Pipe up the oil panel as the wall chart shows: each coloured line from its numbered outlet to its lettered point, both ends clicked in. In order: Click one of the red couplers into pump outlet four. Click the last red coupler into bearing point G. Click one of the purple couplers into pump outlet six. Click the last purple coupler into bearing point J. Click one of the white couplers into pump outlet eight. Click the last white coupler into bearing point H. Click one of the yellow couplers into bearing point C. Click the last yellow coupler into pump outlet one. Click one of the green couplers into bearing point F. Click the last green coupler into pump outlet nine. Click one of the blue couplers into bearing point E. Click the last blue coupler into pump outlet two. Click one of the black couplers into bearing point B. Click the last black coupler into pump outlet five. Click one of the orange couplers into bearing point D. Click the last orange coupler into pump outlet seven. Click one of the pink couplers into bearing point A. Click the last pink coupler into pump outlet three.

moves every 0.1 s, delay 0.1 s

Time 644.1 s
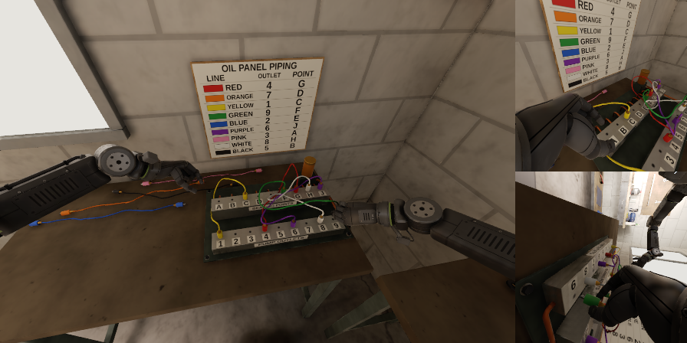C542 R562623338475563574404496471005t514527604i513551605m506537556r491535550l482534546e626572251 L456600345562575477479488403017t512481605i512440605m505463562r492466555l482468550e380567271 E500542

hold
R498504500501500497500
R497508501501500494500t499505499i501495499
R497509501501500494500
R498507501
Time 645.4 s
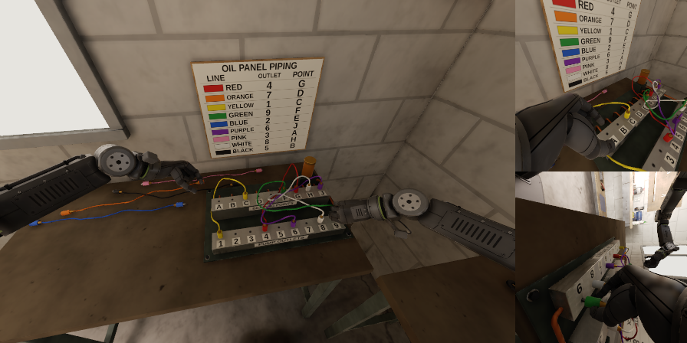C542 R562627339484580558404502471005t512527604i513552606m506537556r491535550l482534546e624573258 L456600345562575477479488403017t512481605i512440605m505463562r492466555l482468550e380567271 E500542

R500497501480501493500t501505499i501494498
R500498501480501493500
R499498501480500494500
R499498501481500494500
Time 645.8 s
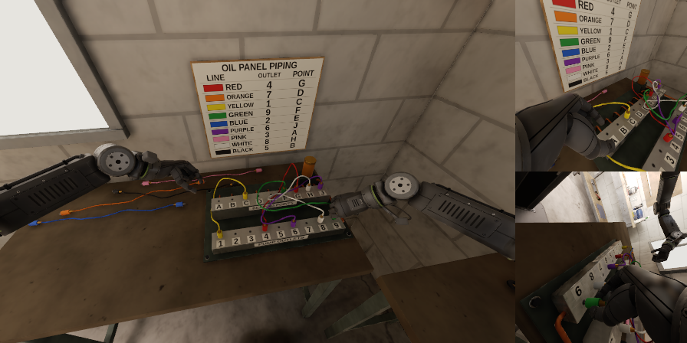C542 R562627339490591541404502471005t512527604i513552605m506537556r491535550l482534546e621573264 L456600345562575477479488403017t512481605i512440605m505463562r492466555l482468550e380567271 E500542

R499498500486500496500
hold
R500499499
hold
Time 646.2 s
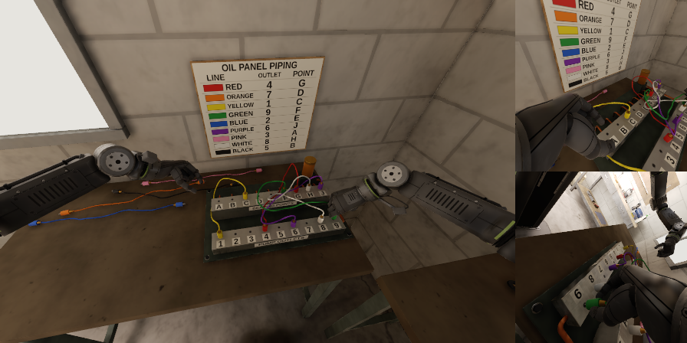C543 R562627338494596526404502471005t512527604i513551605m506537556r491535550l482534546e618574270 L456600345562575477479488403017t512481605i512440605m505463562r492466555l482468550e380567270 E500542

hold
hold
hold
R501500498500500502500t501509497i501490497m500500499r500501499l500501499
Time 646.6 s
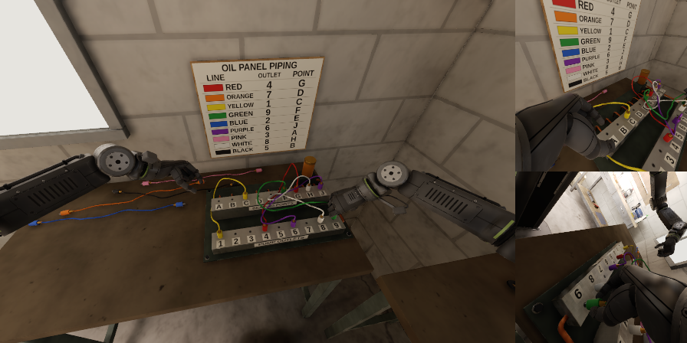C543 R562627339494596526404502471005t512527604i513551605m506537556r491535550l482534546e618574271 L456600345562575477479488403017t512481605i512440605m505463562r492466555l482468550e380567271 E500542

R503500498499500504500t502511497i502488496m500500498r500501498
R503501498499500504500t502512497i502487496l500501498
R502503498i502488496m500500498r500501498
R501505499m500501498
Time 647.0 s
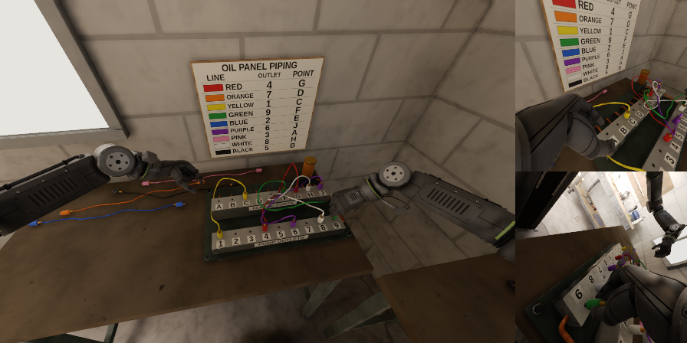C542 R562627338490596526404498471004t512527604i514550605m506537554r491536548l482535544e618575270 L456600345562575477479488403017t512481605i512440605m505463562r492466555l482468550e380567271 E500542

R502507499t502515495i502485494l500500499
R502508499t503517494i503482493r500500499
R503508499t503520493i503480492
R502506500t503518492i502483492
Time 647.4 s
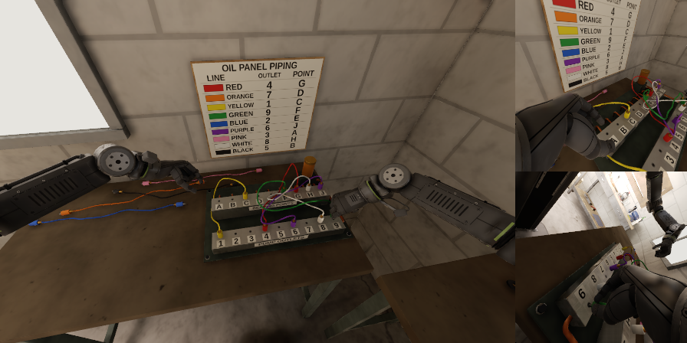C542 R563629338490596525404498471000t512535602i517541603m506538553r491536547l481535543e618576270 L456600345562575477479488403017t512481605i512440605m505463562r492466555l482468550e380567271 E500542

Rt504517492i501485492
Rt502495503i497507503m500499510r500498508l501498507
Rt503497503i498504503
Rt503500502i499502502
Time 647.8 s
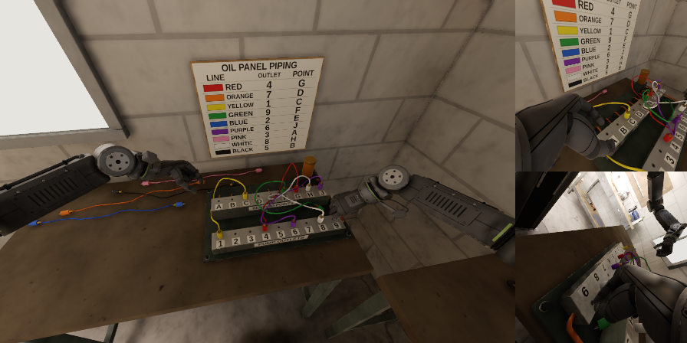C542 R563630338490596525404498471000t511533604i514545605m506537560r492534553l482533548e618576270 L456600345562575477479488403017t512481605i512440605m505463562r492466555l482468550e380567271 E500542

R500499499500500501500t501504500i500497500
Rt501509497i501491497m500500499
Rt503519492i504482491m500500497r500500498l500500498
Rt502517493i503484493l501500498
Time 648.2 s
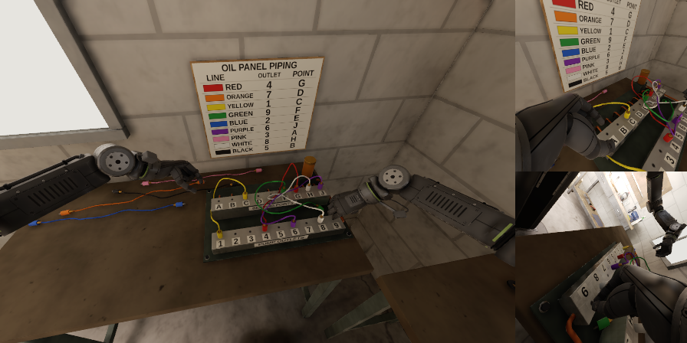C542 R563630338489596525404497471000t512536604i514543605m506537561r492534555l482533549e618576270 L456600345562575477479488403017t512481605i512440605m505463562r492466555l482468550e380567271 E500542

Rt502512495i502488495 L504500499502501501500
R500499499t502503498i501498498l501500500 L515501499507506503500
R500496498t502489500i500511500m500500502r500500502l500500501 L529502499514511505500
R502488497499502500500t501482501i499518501 L547505499519516504500
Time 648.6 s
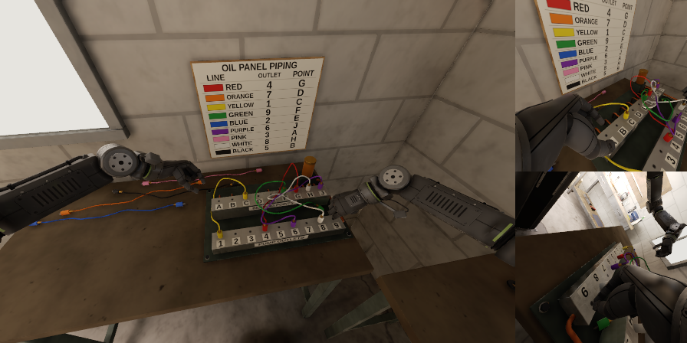C542 R563630338489596525404497471000t512534603i514545604m506537560r492534554l483533548e618576270 L459601345559578479474494404017t512481605i512440605m505463562r492466555l482468550e381568273 E500542

R504477495498506500500t500484501l500500501 L561506499522519503500
R507467493495512501500l500500501 L570508499523520501500
R510461494493519503500i499502500 L574507498523519500500e533519535
R512462496491525505500 L575507498522516499500e536517535
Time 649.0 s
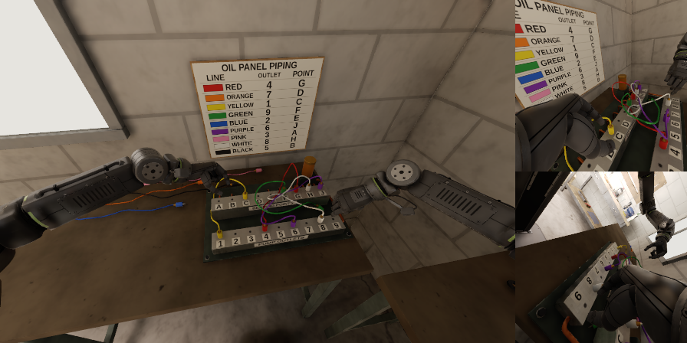C543 R565620337491597522402495482018t512519604i513561606m506537562r492534555l482533550e620572266 L481603346553584487453516413017t512481605i512440605m505463562r492466555l482468550e389573282 E500542

R513468499490530507500 L576505497521513501500
R514475502490532508500t500501500i500499499 L577503497520508503500
R516479503490533509500 L577502496518503506500
R518481504489533510500 L577500496517497508500
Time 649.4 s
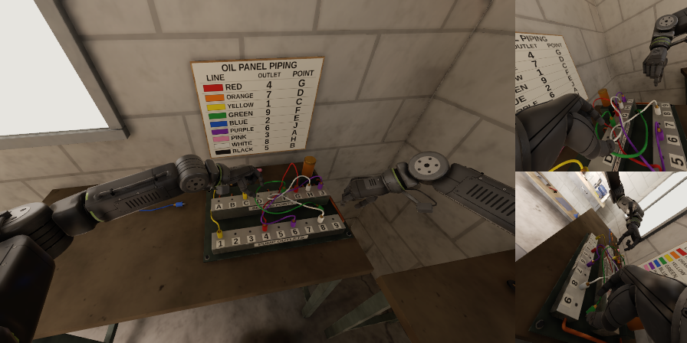C543 R569611337489598514403487519017t512519604i513560605m506537562r492534555l482533550e624567260 L506605345549587500442533425017t512481605i512440605m505463562r492466555l482468550e404579294 E500542

R521482504488533510500 L577498496516492511500
R525481504487533510500 L578497496515487513500
R529480504485531510500 L577502496515485515500
R533479504482530510500 L573513498516484516500e593509514
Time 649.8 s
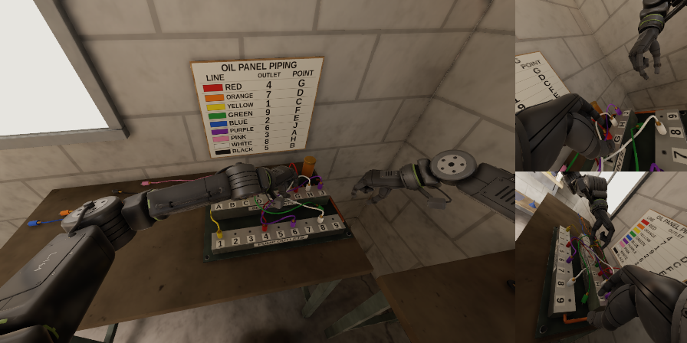C543 R577605338482598505419482556016t512519604i513560605m506537562r492534555l482533550e626564254 L531606345534592520445537425017t512481605i512440605m505463562r492466555l482468550e430586304 E500542

R537478503480528511500 L565525499516486515500e587508504
R539479503478526512500 L549533501515489513500e568509496
R539481502477524513500 L532536502513492509500e549512492
R536488501478524514500 L517533502510495506500
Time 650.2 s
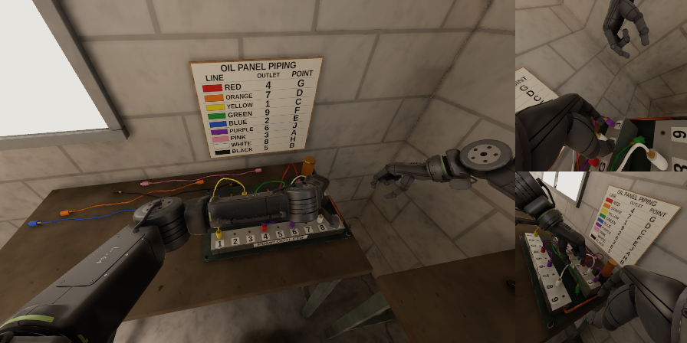C542 R589599339467594488442490581016t512519604i513560605m506537562r492534555l482533550e626562253 L549616346516591538448541425017t512481605i512440605m505463562r492466555l482468550e453589304 E500542

R532495501481524515500 L508528503507497503500
R525506500486523514500 L503522502505499502500
R517513499490520512500 L501516501t501500500
R509511498494513508500 L500509500
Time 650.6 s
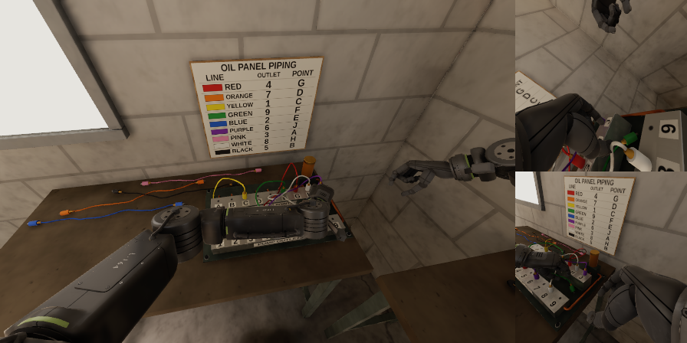C542 R598598339448584483467499594016t512519604i513560605m506537562r492534555l482533550e626562251 L551623348512589545449544427016t511480604i512440605m505463562r492466555l482468550e458592302 E500542

Lt502501500
R500501499 L499502499
Lt502502500
hold
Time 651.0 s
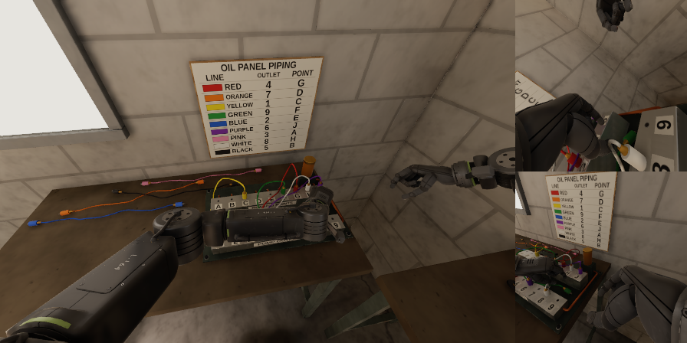C542 R599600339444581483472500596016t512519604i513560605m506537562r492534555l482533550e627562251 L552625348512589545448544427015t512480604i512440605m505463562r492466555l482468550e458593301 E500542

hold
Lt502503501
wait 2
Lt502502500
hold
Lt501499500i500501500
L500500500497496500500t500498500i500502500
L501500502492490499500t500493499i501507499m500500499r500500499l501499499
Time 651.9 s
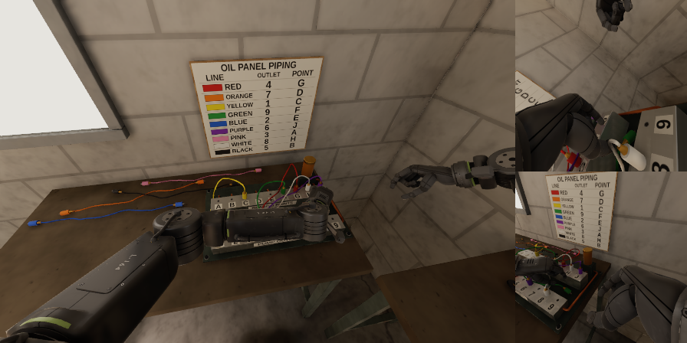C542 R599600339444581483472500596016t512519604i513560605m506537562r492534555l482533550e627562250 L552625348512589544449544426015t513480604i512441605m505463562r492466555l482468550e458593301 E500542

L502501503488486498500t500497500i500503500m500500501r499500500l501500500e520494499
L502501503486484497500t500497499i500503499m500500501r499500500e522488501
L502501503486483497500t500502500i499499500r500500501e522484502
L502501503486483496500t501499500i500502500m500500499e521483502
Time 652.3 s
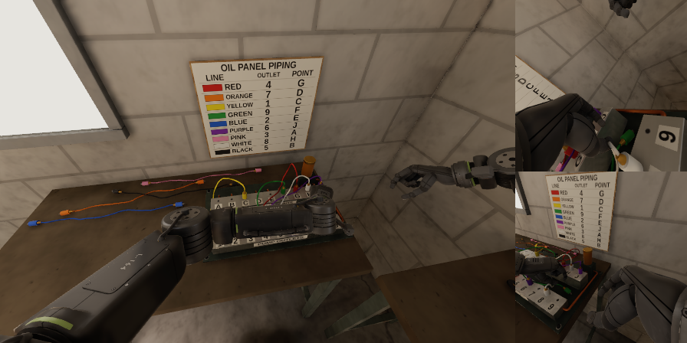C542 R599600339444581483472500596016t512519604i513560605m506537562r492534555l482533550e627562251 L552626349508594532464533413010t512476604i513445605m505464563r491466555l482468550e465590301 E500542

L501501503487483495500t501494499i501506499m500500498r500500499l500499499e520483502
L501501503487483494500t502489497i502511497m500500497r500500497l500500498e519484501
L501501503487482493500t501502501i500498501m500500501r501500500l500499500e518485500
L501502503488482493500r500500501l500500501e517487499
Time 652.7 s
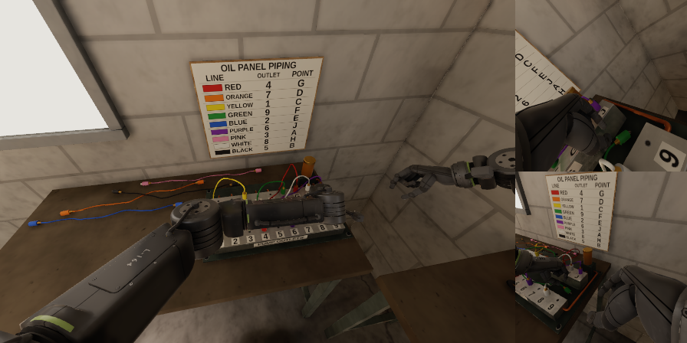C542 R599601339444581483472500596016t512519604i513560605m506537562r492534555l482533550e626562251 L553627350509598518484520403000t513470603i514451604m505464561r492466554l482467549e470585302 E500542

L501505502489483492500e516488499
L500509502490484492500e514490499
L500512502492487493500e512495497
L499514501495492496500
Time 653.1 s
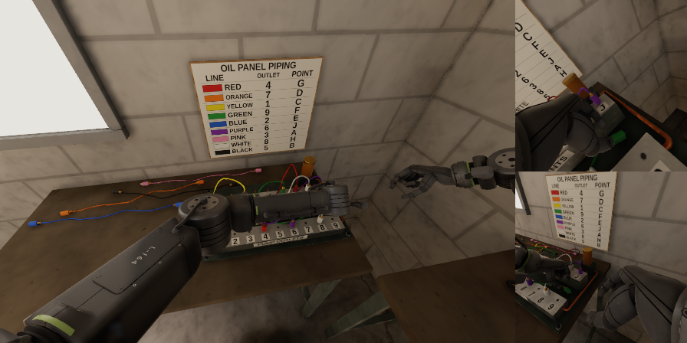C542 R599600339444581483472500596016t512519604i513560605m506537562r492534555l482533550e626562250 L554630351515598509504508400010t513477605i513445606m505464563r491466555l482467550e474582302 E500542

L499510500497496498500
hold
hold
hold
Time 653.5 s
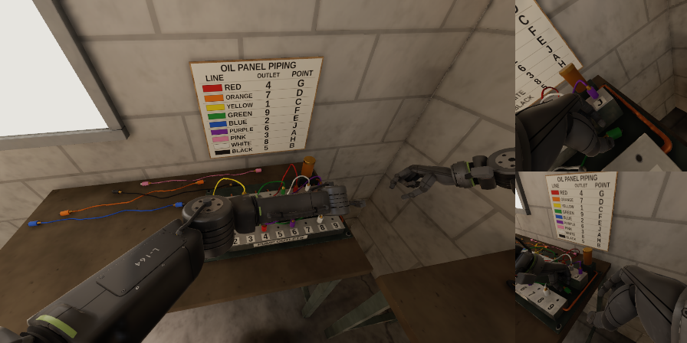C542 R599600339444581483472500596016t512519604i513560605m506537562r492534555l482533550e626562250 L554633351516598507508505400011t513477605i513445606m505464563r491466555l482467550e475582301 E500542

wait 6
L498499499
hold
hold
hold
L499504498500499500500
L498509498
L498512498500498499500
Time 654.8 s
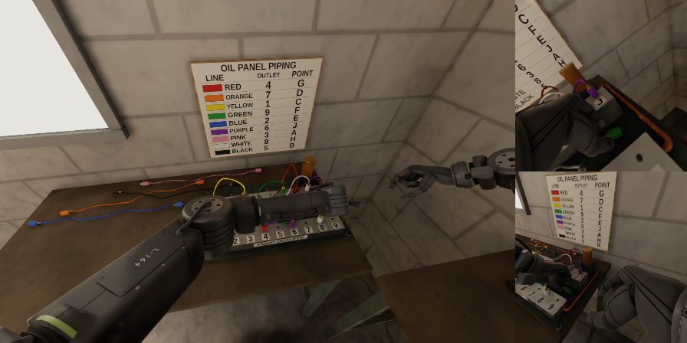C542 R599600339444581483472500596016t512519604i513560605m506537562r492534555l482533550e627562250 L554633351516598507508505400011t513477605i513445606m505464563r491466555l482467550e475583301 E500542

L498512499
L498509501
Lm500499501
hold
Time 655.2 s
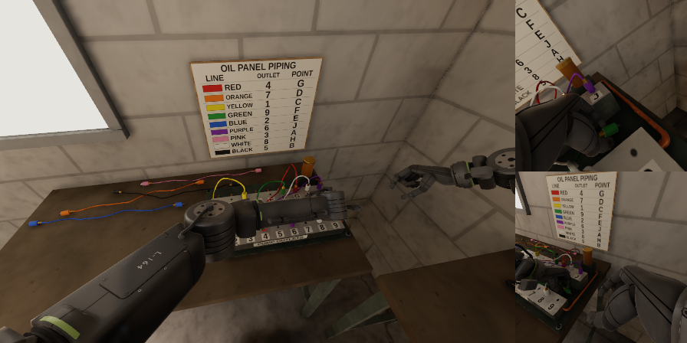C542 R599600340444581483472500596016t512519604i513560605m506537562r492534555l482533550e626562251 L554637351517598507510506401010t513477605i513446606m505464562r491466555l482467550e476585300 E500542

hold
Li499498500
L498500500m500498501
Li499498499
hold
